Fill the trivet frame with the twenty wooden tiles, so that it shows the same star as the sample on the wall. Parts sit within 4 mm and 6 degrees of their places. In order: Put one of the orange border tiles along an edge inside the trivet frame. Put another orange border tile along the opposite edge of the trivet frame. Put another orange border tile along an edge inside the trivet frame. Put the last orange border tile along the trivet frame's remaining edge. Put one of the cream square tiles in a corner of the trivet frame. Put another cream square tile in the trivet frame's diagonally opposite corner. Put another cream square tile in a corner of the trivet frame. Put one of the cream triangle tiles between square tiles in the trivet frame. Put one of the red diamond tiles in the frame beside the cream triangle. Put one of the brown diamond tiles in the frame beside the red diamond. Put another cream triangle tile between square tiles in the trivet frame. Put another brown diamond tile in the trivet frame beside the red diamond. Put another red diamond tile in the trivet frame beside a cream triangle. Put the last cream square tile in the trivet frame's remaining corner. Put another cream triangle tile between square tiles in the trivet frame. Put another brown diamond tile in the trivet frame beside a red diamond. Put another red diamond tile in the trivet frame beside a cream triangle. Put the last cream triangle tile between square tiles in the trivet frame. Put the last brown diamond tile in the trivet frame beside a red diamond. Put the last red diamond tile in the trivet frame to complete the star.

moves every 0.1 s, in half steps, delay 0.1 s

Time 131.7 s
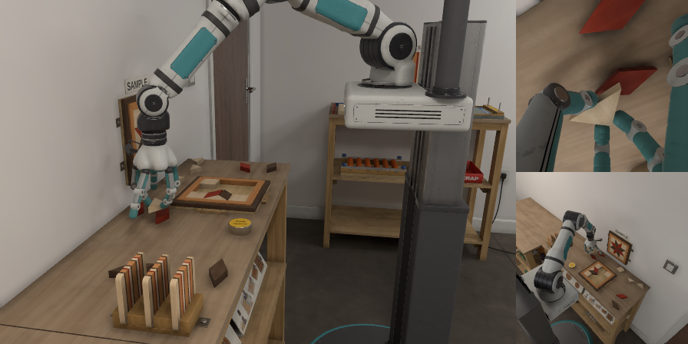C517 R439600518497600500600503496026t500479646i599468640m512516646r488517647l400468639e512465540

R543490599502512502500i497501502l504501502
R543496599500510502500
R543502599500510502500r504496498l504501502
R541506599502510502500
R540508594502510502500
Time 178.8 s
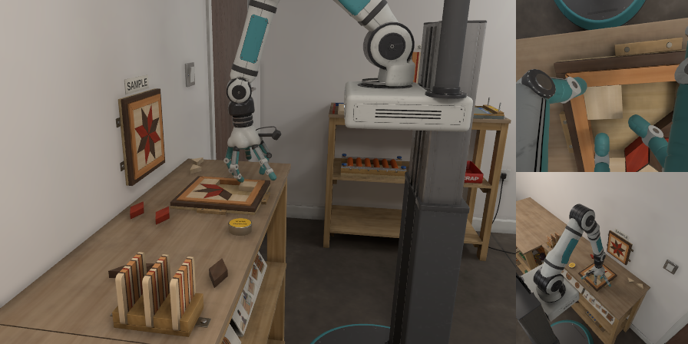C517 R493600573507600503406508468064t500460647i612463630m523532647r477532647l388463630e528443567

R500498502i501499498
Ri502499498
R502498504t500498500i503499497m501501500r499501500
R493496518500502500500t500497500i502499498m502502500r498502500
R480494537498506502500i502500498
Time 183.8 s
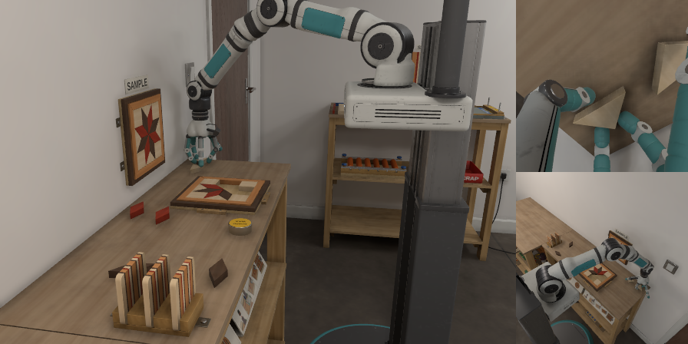C517 R448611647499600500402499521032t500477647i613463629m514519647r486519647l388463630e515483606

Rt500501500i499500500m499498500r502498500l499500499
Rt500504500m497496500r503496500l499500499
Rt500501499i502500498m499498499r501499499l500500499
Rt500503498i501500500m498497498r502498498l505501504
R504490498t500503498i499501501l506502505
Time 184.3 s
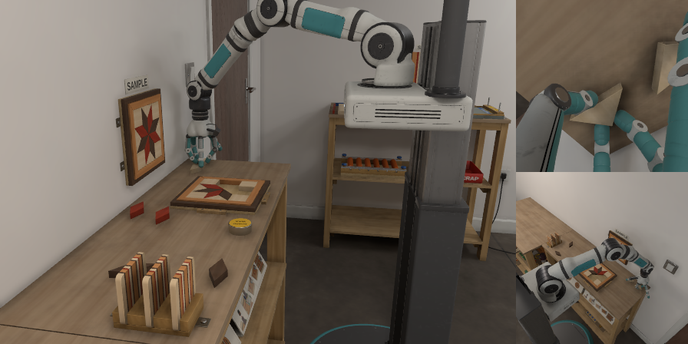C517 R448611647499600500402499521027t500479646i609465633m513517647r487517647l388464630e515483606

R504472496500498500500t500505499i497501502m497497499r502497499
R512462475500488500500t500504499i496501503l505502504
R524466444500474498500i495501503l505502504
R536472415500456498500i495502504l505502504
R543474399500440498500i495502503l504501503
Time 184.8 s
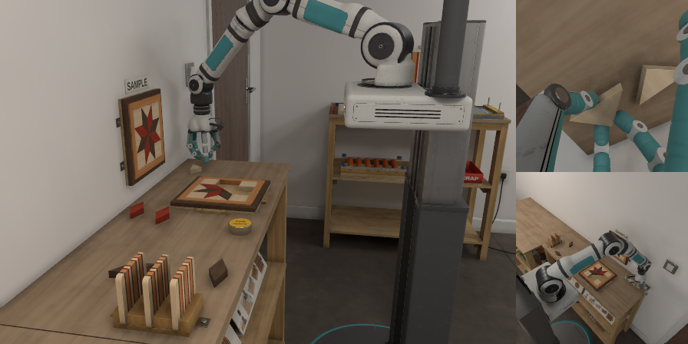C517 R452604636500600500400500502026t500480646i603466637m512517647r487517647l397467637e517471600

R547478391500428496500i496501503l504501503
R549484389502420496500t500504498i497501502m497496498r503497498l504501503
R549490389502416496500t500505498i497501502l504501503
R547492389502416496500i496501502r503496498l504501503
R547494391502418496500i496501502
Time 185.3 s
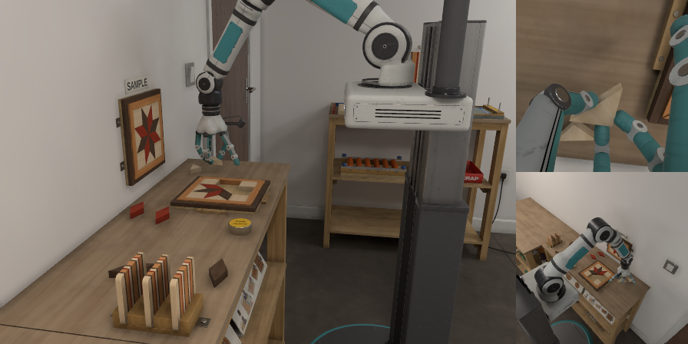C517 R465600606502600503425504434026t500480646i598468641m512517647r487517646l402468641e520455584

R549498390502422498500i496501502
R545504397500432498500
R540508411500446498500l499500499
R532508432500462498500
R523508450500474500500
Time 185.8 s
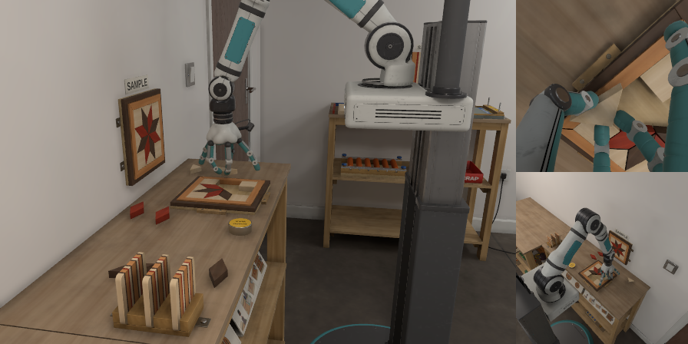C517 R476602581501600506474506404026t500480646i594469642m512517647r487517646l403469642e522449570

R514504471500486500500r503497498l502501501
R507500489
hold
R502498502498500500500m496496497l503501501
hold
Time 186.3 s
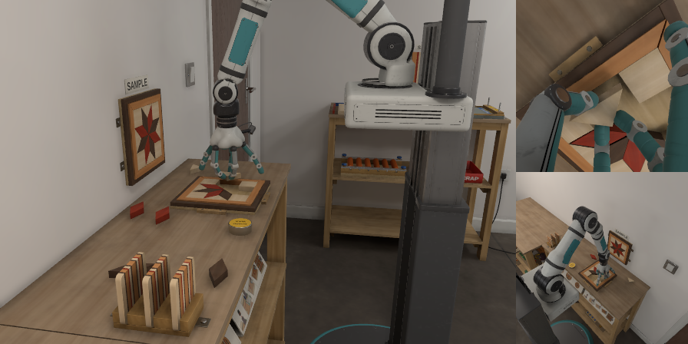C517 R477603577501600506480506402026t500480646i594469642m512517647r487517646l405469642e522449568

hold
Rm497496498r503498499l499500500
Rt500504499i502500499m498497499r502498499l497499499
Ri503499498l496498498
R502500504i504499498l496498498
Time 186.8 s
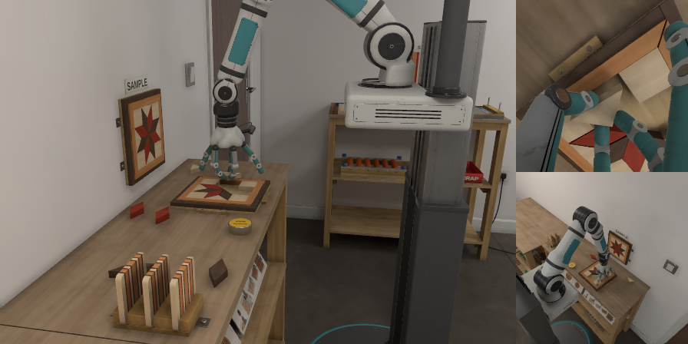C517 R477602577501600506480506402026t500480647i595469642m513517647r487517647l404469642e522448568

Rt500504498l497499498
hold
hold
R504506502508500499500i501500499l499500499
R504514500518498499500
